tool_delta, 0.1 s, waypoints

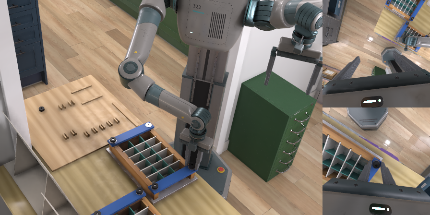R 229 1368 1251, 0 100 0, 88 0 -47, 35. L 489 867 1170, 0 100 0, -96 0 28, 128. Base. Camera 2320, 5 65 76, 100 -7 0

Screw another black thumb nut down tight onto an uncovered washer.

R499500499500500512483 L500501500500500500500 B500500500
